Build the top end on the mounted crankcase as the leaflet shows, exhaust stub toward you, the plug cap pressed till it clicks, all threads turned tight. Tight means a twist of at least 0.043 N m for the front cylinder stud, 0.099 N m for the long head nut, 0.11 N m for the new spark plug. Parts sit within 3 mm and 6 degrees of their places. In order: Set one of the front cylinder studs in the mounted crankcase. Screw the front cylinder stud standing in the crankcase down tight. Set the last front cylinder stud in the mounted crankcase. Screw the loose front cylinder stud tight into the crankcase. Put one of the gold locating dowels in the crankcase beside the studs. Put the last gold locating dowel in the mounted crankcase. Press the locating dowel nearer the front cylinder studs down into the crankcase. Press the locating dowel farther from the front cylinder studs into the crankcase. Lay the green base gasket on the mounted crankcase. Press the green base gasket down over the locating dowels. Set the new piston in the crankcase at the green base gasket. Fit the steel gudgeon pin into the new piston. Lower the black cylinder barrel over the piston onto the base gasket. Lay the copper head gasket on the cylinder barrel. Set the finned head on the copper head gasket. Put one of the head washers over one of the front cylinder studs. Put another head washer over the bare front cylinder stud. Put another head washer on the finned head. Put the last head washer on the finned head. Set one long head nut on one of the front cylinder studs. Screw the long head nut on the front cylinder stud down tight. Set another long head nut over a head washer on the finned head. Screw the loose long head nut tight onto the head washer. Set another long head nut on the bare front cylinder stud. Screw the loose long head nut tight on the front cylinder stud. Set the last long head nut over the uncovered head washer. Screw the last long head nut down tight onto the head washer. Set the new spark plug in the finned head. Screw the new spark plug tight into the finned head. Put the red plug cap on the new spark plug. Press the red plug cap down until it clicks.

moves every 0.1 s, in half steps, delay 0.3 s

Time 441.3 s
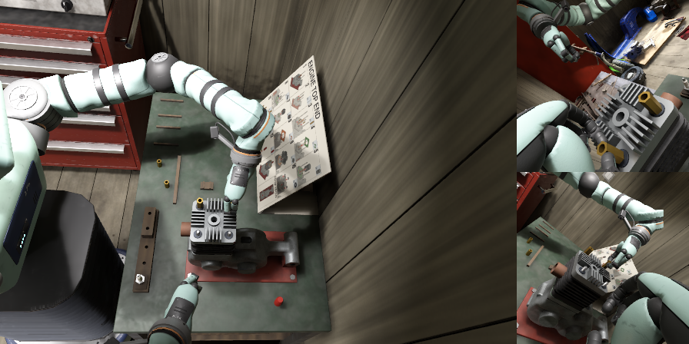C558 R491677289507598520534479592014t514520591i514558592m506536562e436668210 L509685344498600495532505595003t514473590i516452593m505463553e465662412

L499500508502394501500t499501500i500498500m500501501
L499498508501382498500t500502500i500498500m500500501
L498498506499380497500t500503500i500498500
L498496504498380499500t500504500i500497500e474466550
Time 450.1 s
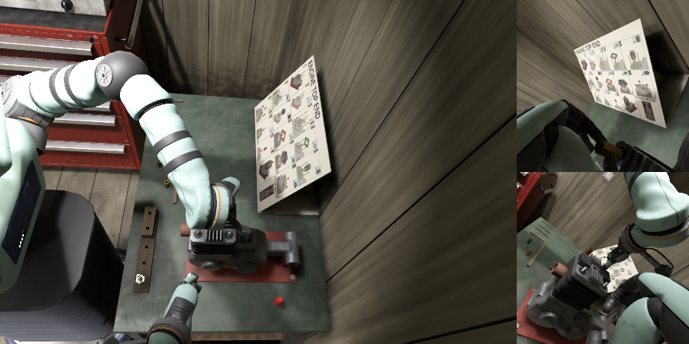C558 R491677289507598520534479592014t514520591i514558592m506536562e436668211 L508686345501600505470505405006t515476590i515450592m505463562e451624375

L498496504498618499500m500500497
L499496502500620500500t500492497i501508496
L497496501500618500500i501509496m500500497
L497496501498618499500
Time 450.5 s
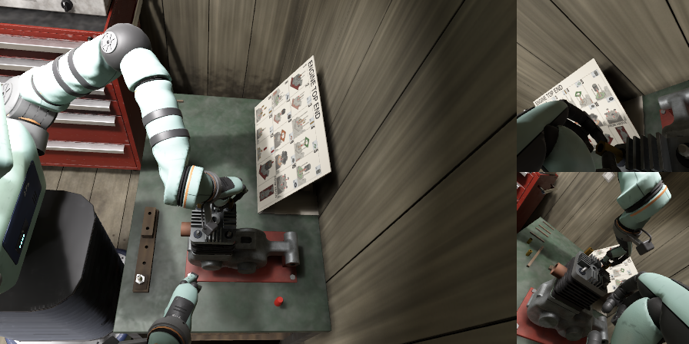C558 R490676290507598520534479592014t514520591i514558592m506536562e436668211 L509686346504600502410505456003t515473590i516451591m506463558e453625400

L497496501498618499500
L499496502498618499500m500500498
L499496502498618499500
L499496502498616499500
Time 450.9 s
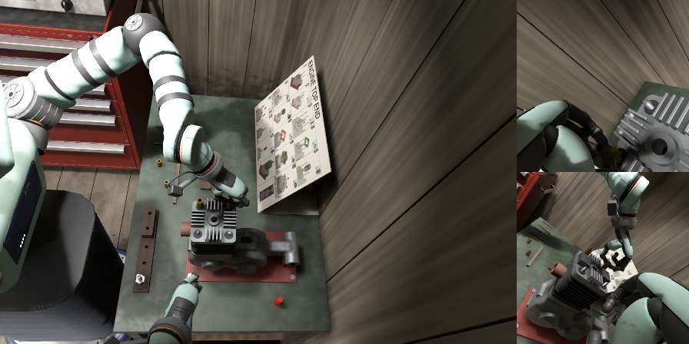C558 R491677290507598520534479592014t514520591i514558592m506536562e436668210 L509685345504600499410504543003t515472590i516451592m506463556e454640424

L497498501497616501500m500499498
L497498501497618501500
L497496501497616501500e546548404
L496496500499608502500e543540381
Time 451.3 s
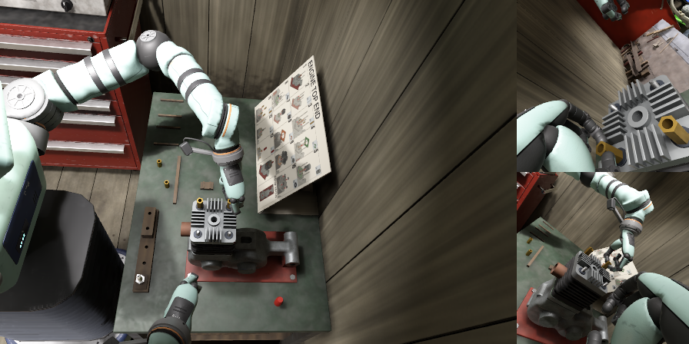C558 R490677289507598520534479592014t514520591i514558592m506536562e436668210 L509685345501600496475504597003t515472590i516451592m506463554e459656425

L496498500500570500500t501495498i501506497e528536405
L497500501500484500500t500499500i500501500
L498498506500412500500t500501500i500499500
L497498507500386500500t500501500i500497500
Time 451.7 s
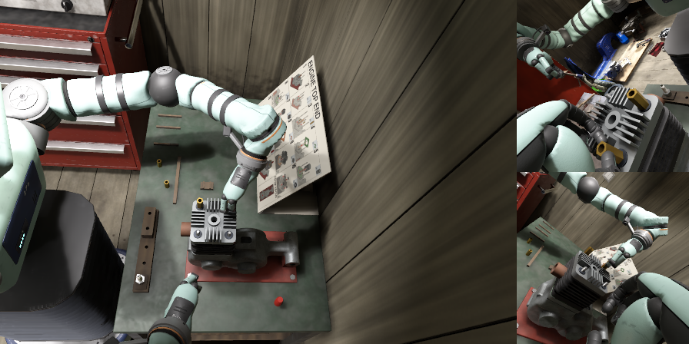C558 R491677289507598520534479592014t514520591i514558592m506536562e436668211 L509685344498600496546505588003t515473590i516451592m506462553e467665406

L498498506498382499500t500502500i500497500e468496578
L498498504498382499500t500503500
L499498502497382501500t500505500i499494499m500501503
L497498501497382501500t500503500m500501506
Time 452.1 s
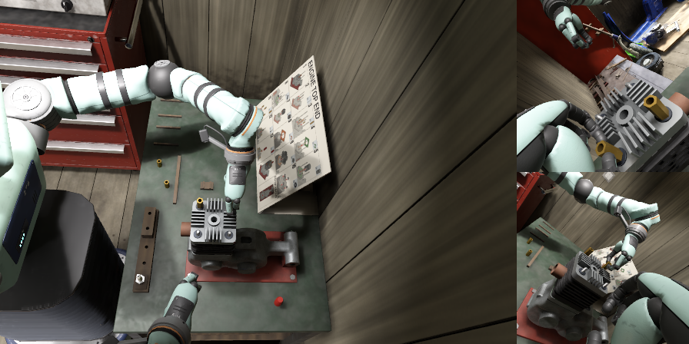C558 R490676290507598520534479592014t514520591i514558592m506536562e436668211 L509685345502600496473504596006t515474590i516448593m506462553e461667423

L495496502498382499500i499496499m500502506
L495494502498382499500i499499499m500501506
L497494501501402498500i499501500m500500504
L497494501501446498500
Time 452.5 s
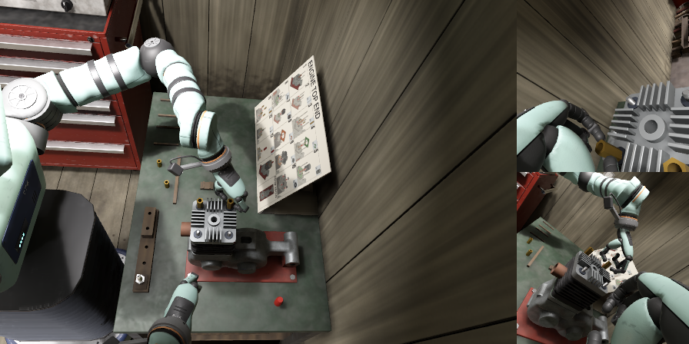C558 R490677290507598520534479592014t514520591i514558592m506536562e436668211 L509686345504600498408504539012t515478590i515443592m506463558e459653425

Lm500499502
L498498504
hold
L496498500500482500500t500496500i501505500
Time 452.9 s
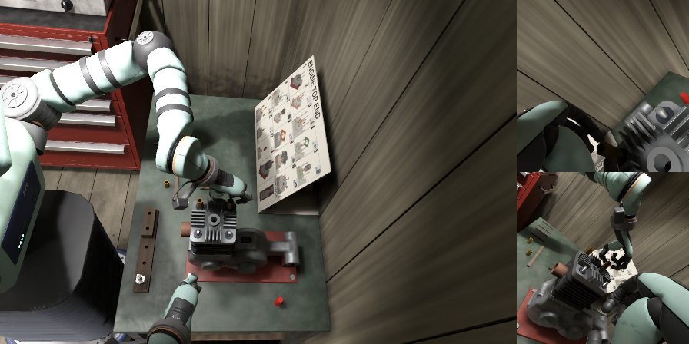C558 R490677289507598520534479592014t514520591i514558592m506536562e436668211 L509685345505600500400505494011t515478590i514444592m506463561e459644416

L494498499500436500500t500495500
L496498500501398503500i501505500
L496498498502384501500i501505500
L496498500503384499500t499503500i500505500
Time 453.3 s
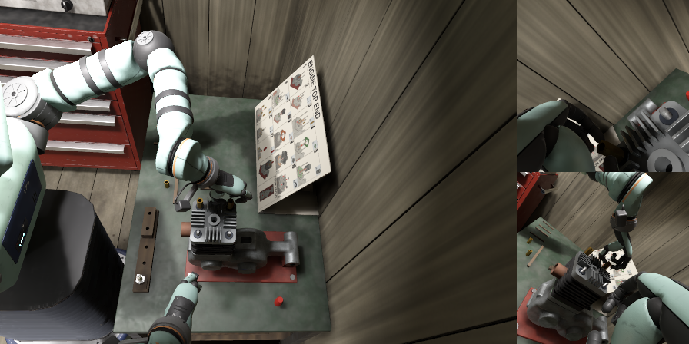C558 R490677290507598520534479592014t514520591i514558592m506536562e436668211 L509686346505600501404505473008t515475590i515447592m506463562e459640410

L495496502503386499500t500502499i500501499e463454353
L497494503501416498500t500498498i500504497m500500499e457464373
L497490501499502497500t501493497i501506496m500500497e473470471
L498494504500582500500t501492497i501507496
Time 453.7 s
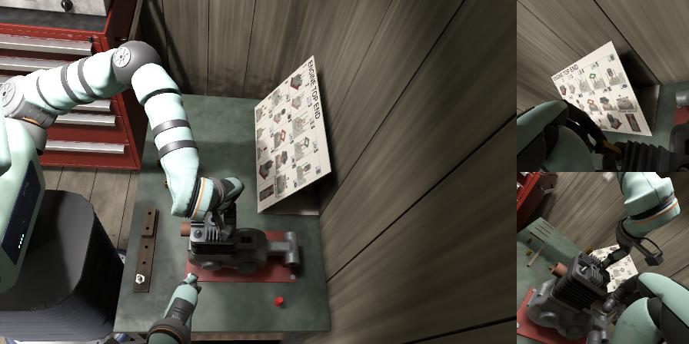C558 R490677289507598520534479592014t514520591i514558592m506536562e436668211 L508687346501600505458505409006t514475590i515451592m506463562e455627382

L498496506500614500500t501493498i502509496m500500497
L498496504498618499500t501492498m500500497
L499496502497618501500t500492497
L498496499500618500500i501509495m500500497e518578634
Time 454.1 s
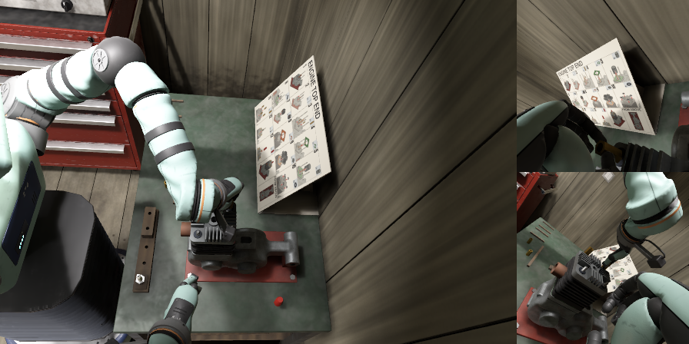C558 R490676289507598520534479592014t514520591i514558592m506536562e436668211 L508686346503600504428505431003t515473589i515451591m506463559e452622390

L498496499498618499500
L497496501498618499500
L497496501498618499500m500500498
L499496502498618499500
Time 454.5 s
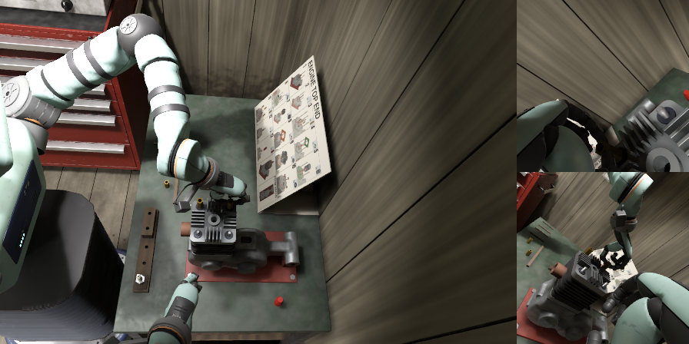C558 R491677290507598520534479592014t514520591i514558592m506536562e436668211 L509686345504600500401504513003t514472590i515451592m506463556e455636418

L499496502498618499500
L499496502498618499500i502510494m500499498
L497496501497618501500
L497496501497614501500
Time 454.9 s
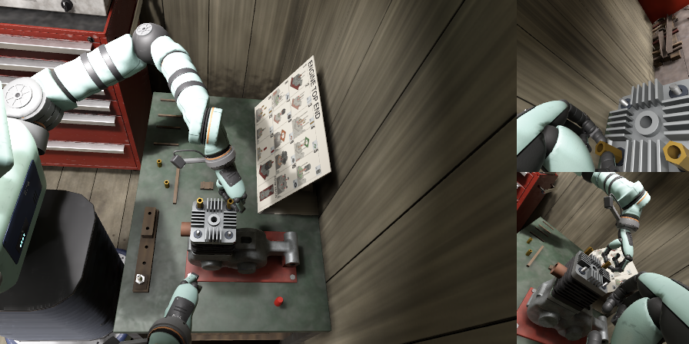C558 R490677289507598520534479592014t514520591i514558592m506536562e436668210 L509686345502600497447504585003t515472590i515451592m506463554e457652427

L496496500497610501500e541536394
L496496500498596499500t500494497i501508495e535536384
L497498503500520500500t500498499i500503498e513538460
L498498504502432501500t500501500i500499500
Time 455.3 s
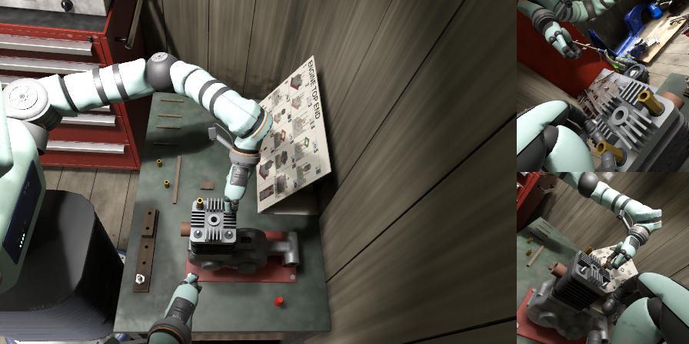C558 R490677289507598520534479592014t514520591i514558592m506536562e436668211 L509686345498600495531505595003t515472590i515451592m506462553e465662412

L497498507503390499500t500501500i500498500
L497496507501382498500t500502500i499497500
L498496504498382499500t500503500
L499498502498382499500t500505500i499495500m500500501e475460544
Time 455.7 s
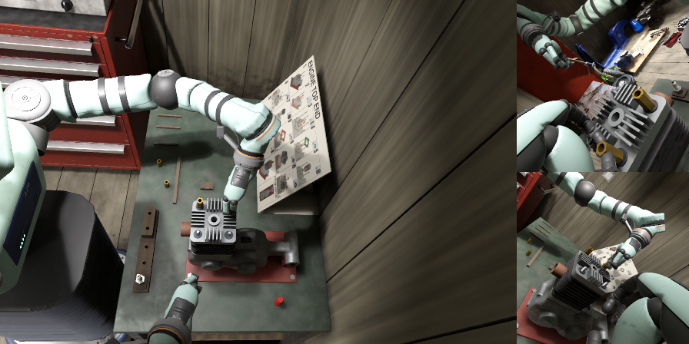C558 R490676290507598520534479592014t514520591i514558592m506536562e436668211 L509686345500600496504504600005t514473590i515449592m506462553e464668417

L498498504498382499500t500503500i499495499m500501504
L497496503498382499500m500502506
L495496502498382499500i500499500m500501506
L496496500499382497500t500498500i500502500m500500506
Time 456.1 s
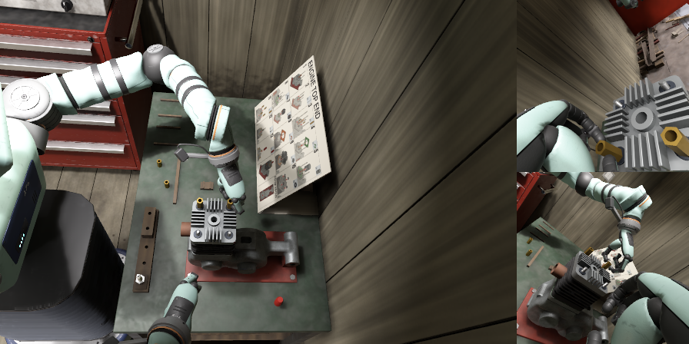C558 R490677290507598520534479592014t514520591i514558592m506536562e436668211 L509686345503600498425504566011t514477590i514445592m506462554e459659427

L497496501501382498500t500496500i500505500
L497496501502382501500
L496496500502382501500t500497500i500505500
L494496499503382499500i500505500
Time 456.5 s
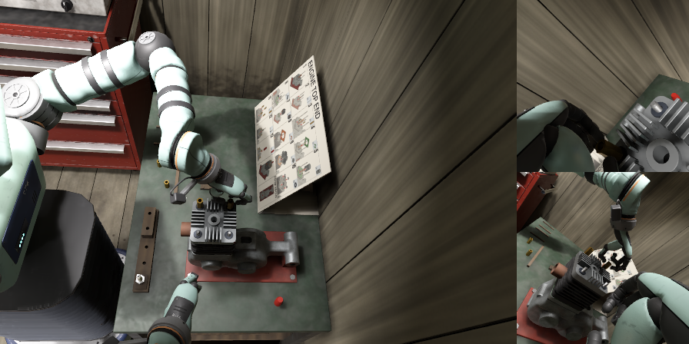C558 R490677290507598520534479592014t514520591i514558592m506536562e436668211 L509686346504600500402504483010t514476590i514445592m506463561e460642413

L493496501503384499500t500503500i501505500e468446351
L495496502502392501500t500502500i500501500e458464349
L498492499501466498500t501498499i501502498e466472427
L500492500499560497500t501492498i501506497m500500498
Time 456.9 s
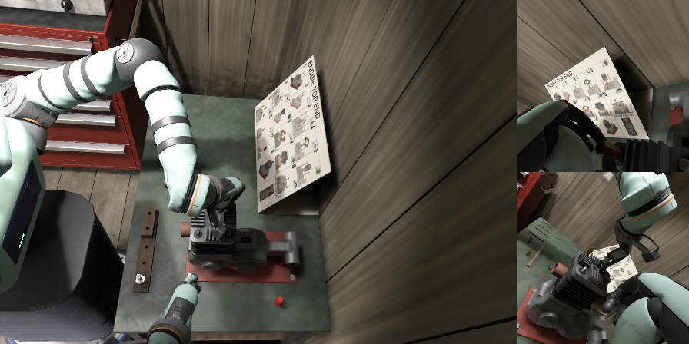C558 R490677289507598520534479592014t514520591i514558592m506536562e436668211 L508686346502600505451505413005t514475590i515450592m506463562e455627385

L499496508498606499500t501490496i502510494m500500497
L498496506497616501500i502509495
L499496502500618500500t501491496m500500497
L500496500500618500500t500491496i501508496
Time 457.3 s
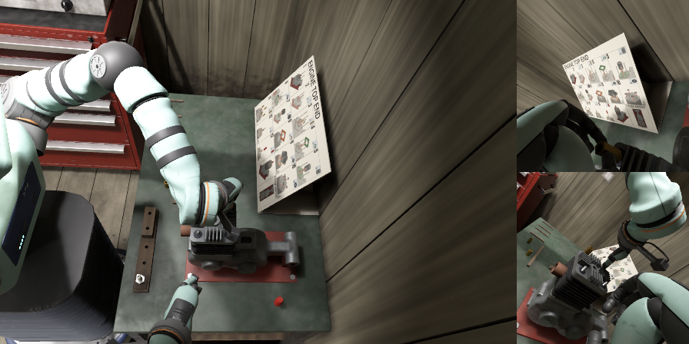C558 R490677289507598520534479592014t514520591i514558592m506536562e436668211 L508686346503600504434505425003t515473590i515451591m506463560e452621387

L498496499498618499500m500500497
L497496501498618499500
L497496501498618499500
L499496502498616499500i502510495m500500498
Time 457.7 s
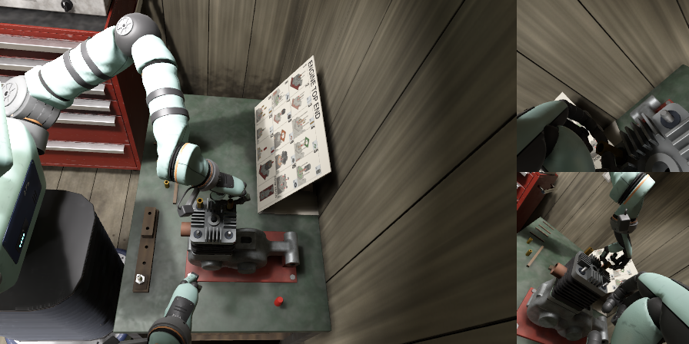C558 R491677290507598520534479592014t514520591i514558592m506536562e436668211 L509686345504600500400504504003t514472590i515451592m506463557e454633415

L499496502498616499500
L499496502498616499500
L498496499497618501500m500500498e540578458
L498498499499618502500
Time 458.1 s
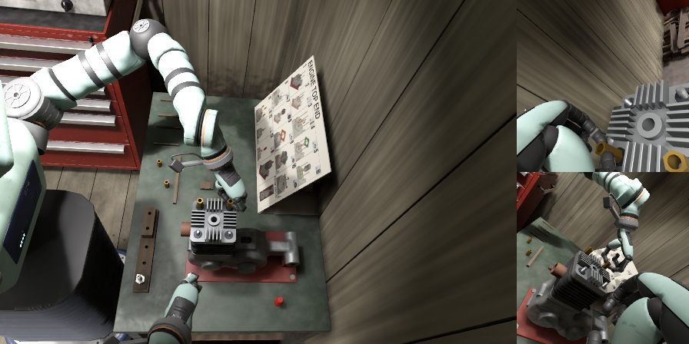C558 R490677290507598520534479592014t514520591i514558592m506536562e436668210 L509686345503600497440504580003t515472590i515451592m506463555e456649428

L496496500497614501500e545542402
L496496500497608501500e539536380
L496498500500580500500e527526392
L495498502500538500500
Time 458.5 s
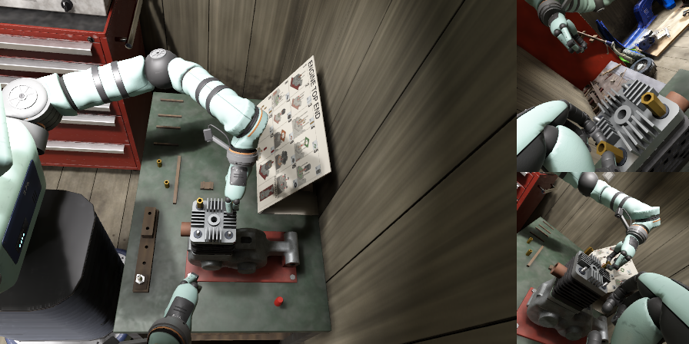C558 R490677289507598520534479592014t514520591i514558592m506536562e436668211 L509686345499600495523505597003t515472590i515451592m506463553e464662415

L497498503
L497498503
hold
L497498503500474500500t501496498i501505497
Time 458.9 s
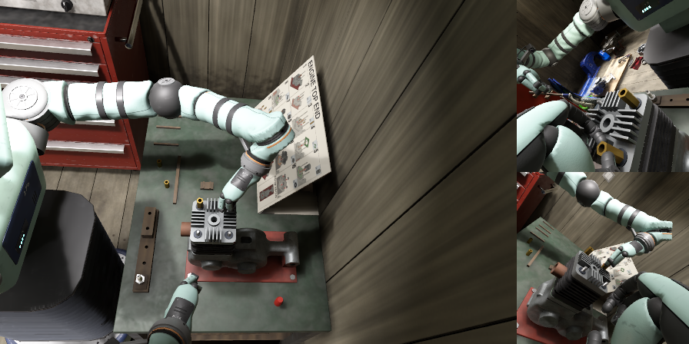C558 R490677289507598520534479592014t514520591i514558592m506536562e436668211 L509685344497600495556505583003t515472590i515451592m506463553e467665402

L498500504502426501500t501500500i500501500
L499500506500394500500t500501500i500499500
L499498508498384499500t500502500i500498500
L498496506498382499500t500503500i500497500
